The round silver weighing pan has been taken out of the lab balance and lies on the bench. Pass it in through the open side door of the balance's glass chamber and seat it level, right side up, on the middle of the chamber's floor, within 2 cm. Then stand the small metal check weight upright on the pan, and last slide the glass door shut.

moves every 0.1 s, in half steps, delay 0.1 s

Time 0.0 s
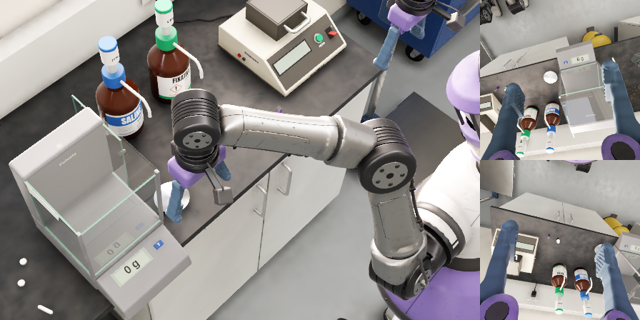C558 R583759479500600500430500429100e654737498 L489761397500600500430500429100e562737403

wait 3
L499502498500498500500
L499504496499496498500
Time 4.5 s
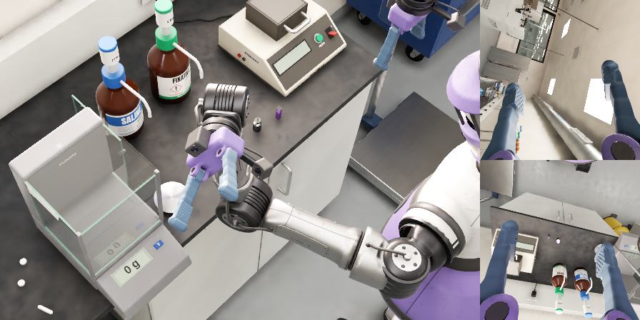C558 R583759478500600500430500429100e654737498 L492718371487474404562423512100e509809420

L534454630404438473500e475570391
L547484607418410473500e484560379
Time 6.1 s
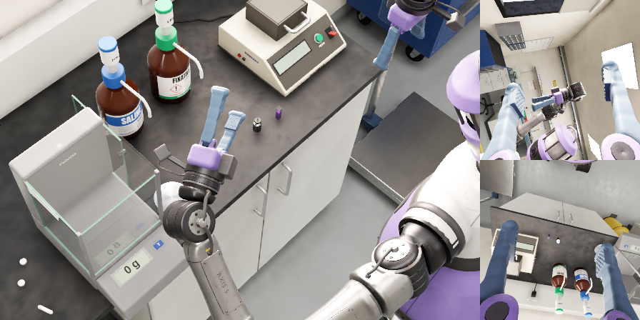C558 R583759478500600500430500429100e654737498 L500745435527473592482404477100e520816338

L512558513462482547500
L536544516466498525500e488498514
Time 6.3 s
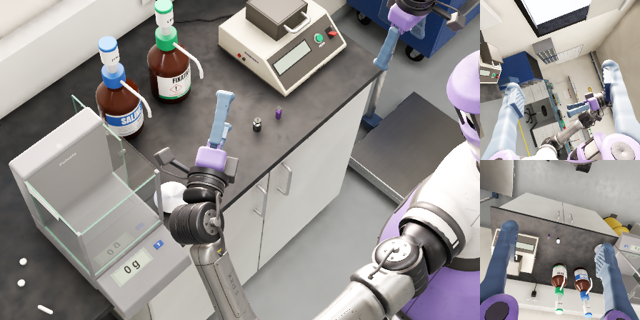C558 R583759478500600500430500429100e654737498 L500753437519491598507401490100e523813335

Re500502500 L546534519469506514500e485494519
L550528518469508509500e483490526
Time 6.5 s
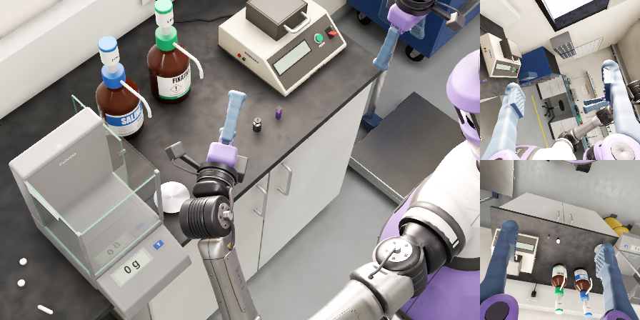C558 R583759479500600500430500429100e654736498 L504757438519505598515401502100e521813337

L551526516467508510500e480488531
L546524513468504512500e482482529
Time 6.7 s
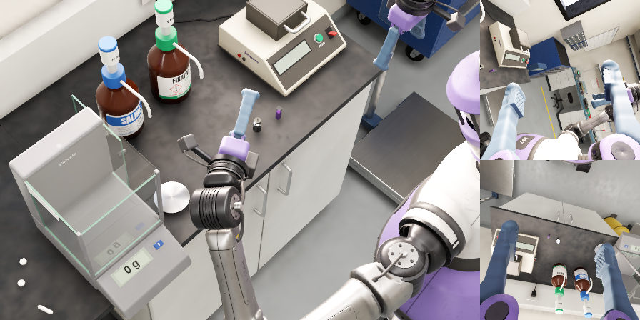C558 R583759478500600500430500429100e654737498 L510760440522517596518403513100e519812339

L541522510470498511500e485480526
L534520508470494511500e487474525
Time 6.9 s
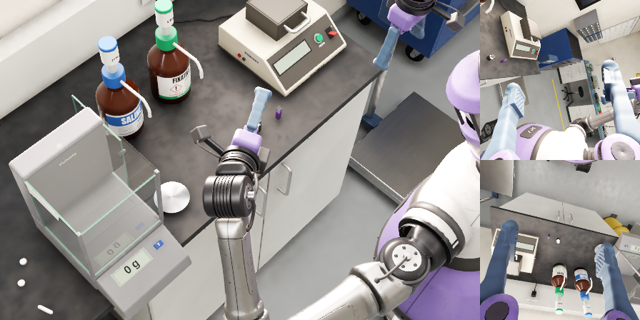C558 R583759479500600500430500429100e654737498 L514763442521529593523406524100e517810342

L528518504469492514500e489468524
L521514500471488515500e492466521
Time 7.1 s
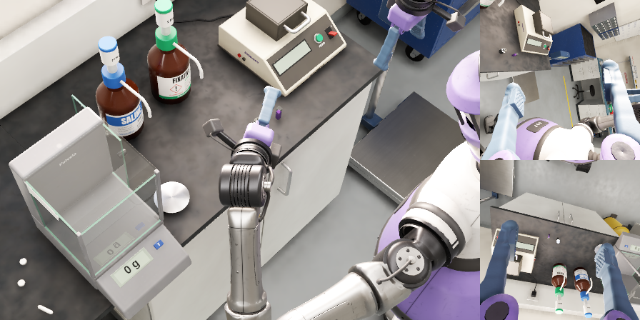C558 R583759478500600500430500429100e654737498 L518765443517541590526410536100e516808345

L518508497474484516500e494464521
L514506491474482518500e497462518
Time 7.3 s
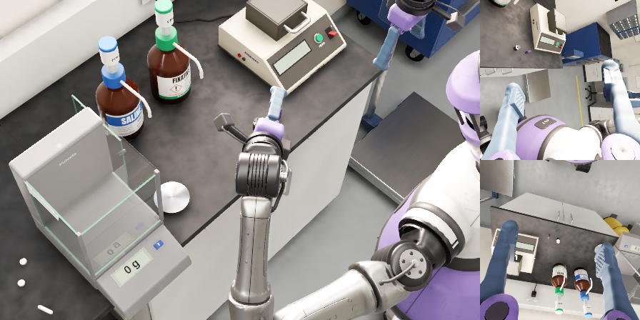C558 R583759479500600500430500429100e654737497 L520766442510551585529417547100e515804347

L509502489476478518500e502458514
L504500486478474517500e505456511
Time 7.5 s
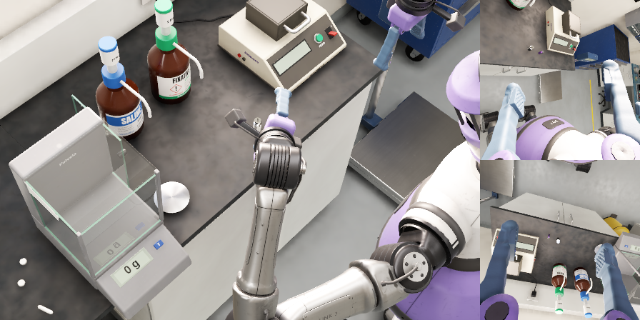C558 R583759479500600500430500429100e654737497 L522767441497561579531425559100e515797350

L502500485479470519500e507454510
L496502487478466517500e510452512
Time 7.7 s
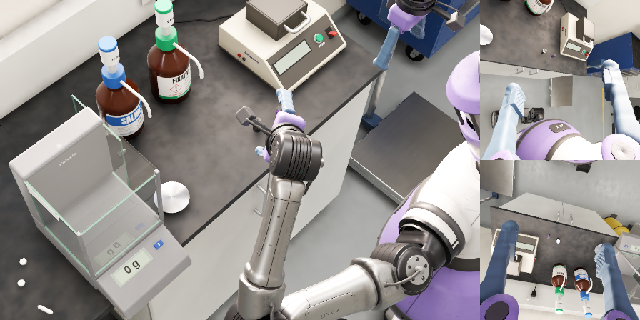C558 R583759479500600500430500429100e654737498 L522767440487566574529431566100e515795351

L489512493476460516500e512446517
L484528503472456513500e511446522
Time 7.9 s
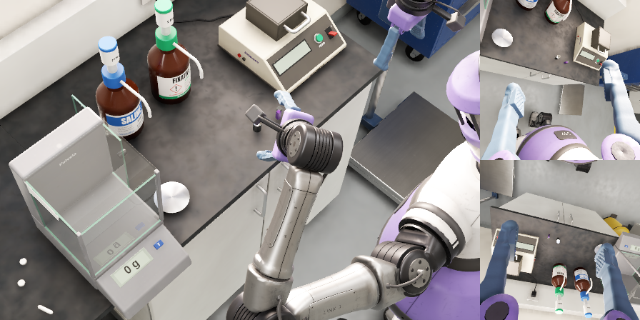C558 R583759478500600500430500429100e654737498 L521767438473570566524439576100e516790352

L479546515473456506500e508452527
L475562522472460504500e506460532
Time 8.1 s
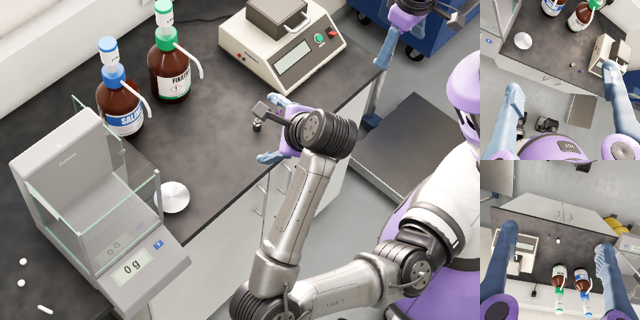C558 R583759478500600500430500429100e654737498 L519771439459575552512448585100e517784354

L474572525473462502500e503464537
L475578522475464501500e499472538
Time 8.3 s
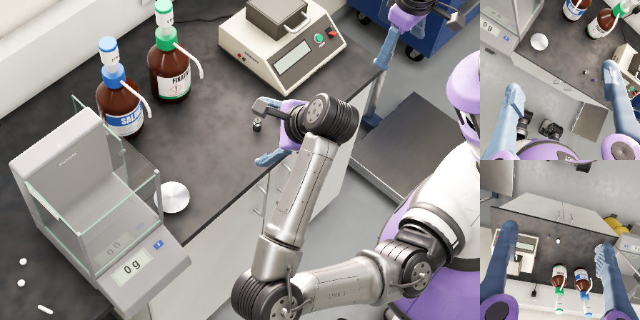C558 R583759479500600500430500429100e654737498 L516779442452579537499458591100e518779358

L476582518474468504500e498476540
L476584511475470506500e500478540
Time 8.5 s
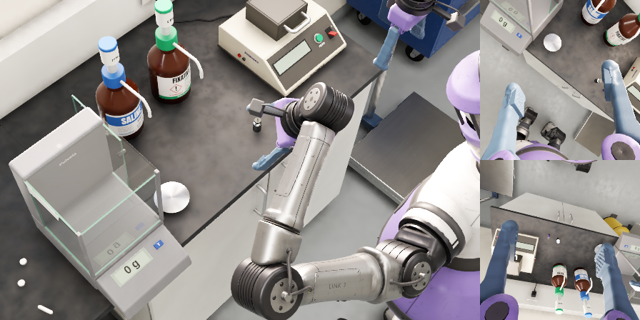C558 R583759479500600500430500429100e654737498 L513788444447582522487466593100e518776362

L478582505477470507500e499480538
L481576500480472508500e499482538
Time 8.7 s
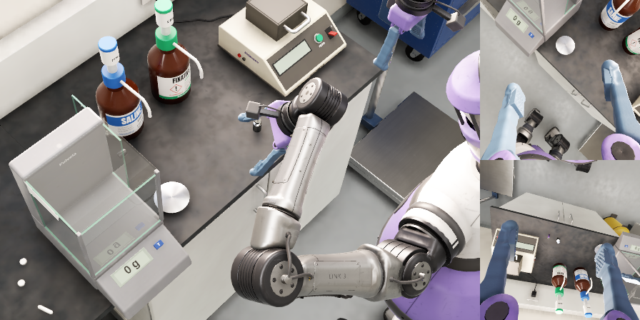C558 R583759479500600500430500429100e654737498 L511797445443582507476475594100e518773366

L481572493480476508500e501484537
L481566487480478510500e502486535
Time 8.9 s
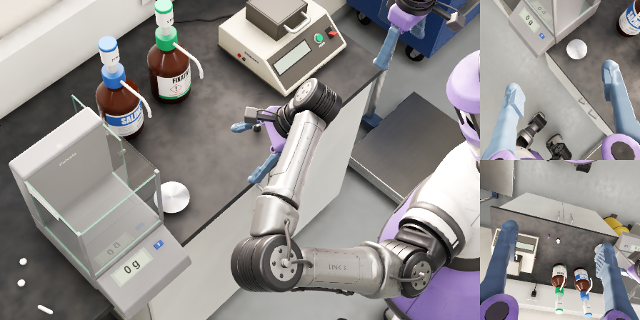C558 R583759479500600500430500429100e654737498 L509805445440580495467482593100e518771371

L483560484481478512500e502488535
L484554482483480514500e502488533
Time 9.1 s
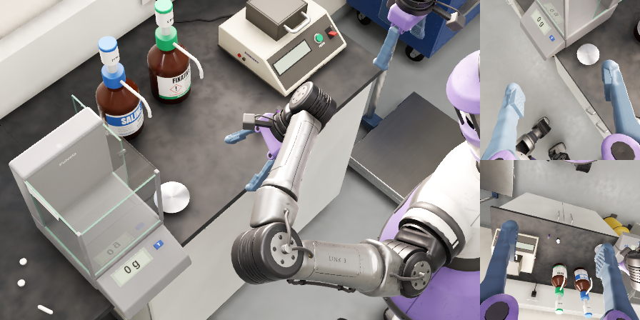C558 R583759479500600500430500429100e654737498 L506813443438577483460487591100e518770375

L485548477484482515500e503488530
L486544475486484515500e502490529
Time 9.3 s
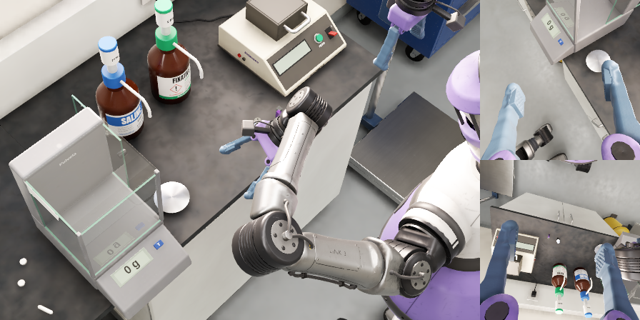C558 R583759479500600500430500429100e654737497 L505819441435572474454491588100e518768378

L488538474486486515500e502494529
L488532474488486514500e502494527
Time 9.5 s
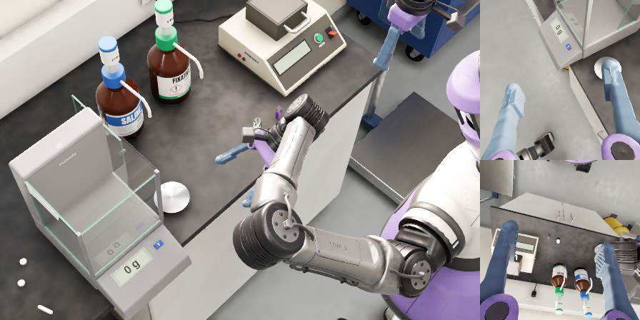C558 R583759479500600500430500429100e654737498 L503823438433566466449493586100e519767382

L488530474488488514500e503494524
L488526474490490514500e505494524
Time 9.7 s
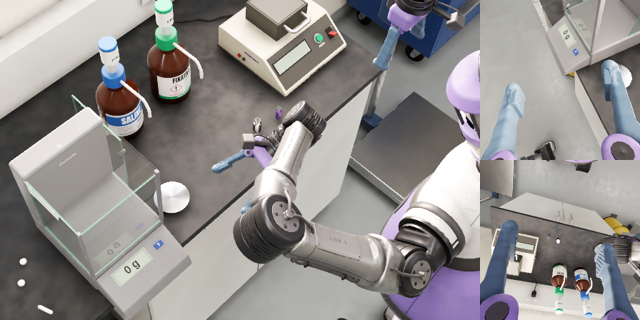C558 R583759479500600500430500429100e654737498 L502827435432560459445494583100e519767385

L490522476490490514500e505494522
L491516478491492513500e504494520
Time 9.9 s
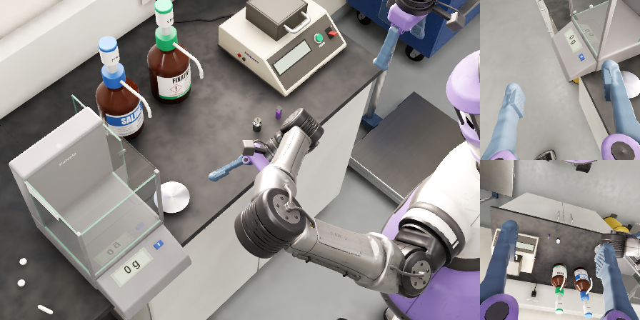C558 R583759479500600500430500429100e654737498 L500830432430555454442494581100e519766387

L491514478491494513500e503496518
L492512480493494511500e503496516
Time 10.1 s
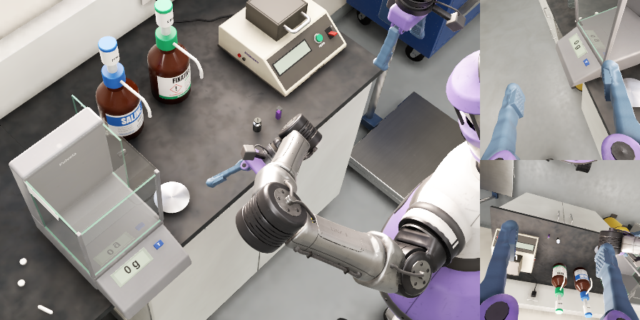C558 R583759479500600500430500429100e654737498 L499832429428548449440494579100e520765390

L492512481494494508500e502498514
L493510485494496508500e502498514
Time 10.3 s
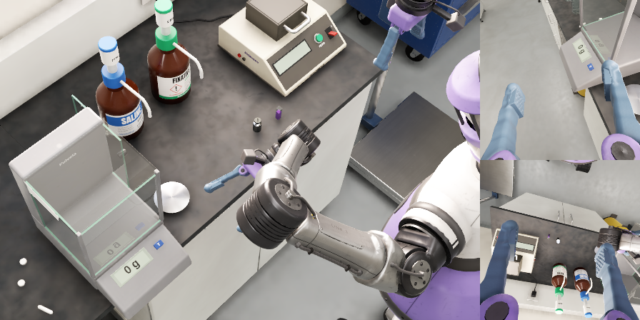C558 R583759479500600500430500429100e654737498 L498833428428545447438494578100e520765391

L496506487494498508500e502498512
L496504487496498507500e503498510
